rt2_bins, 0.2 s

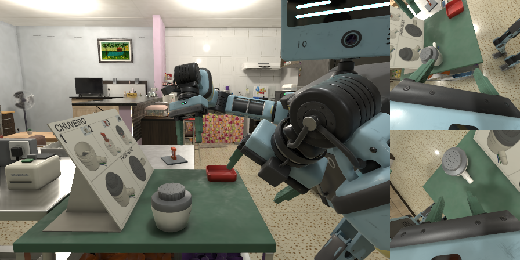R 529 -100 196, 4 40 -91, 76 -61 -24, 52. L 447 168 175, 7 -72 -69, -74 43 -52, 94. Base. Camera 636 539 341, -19 -97 -18, -98 19 0

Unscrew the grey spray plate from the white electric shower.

0 137 116 109 136 118 147 134 149 97 131 166 108 84 37 128 128 128
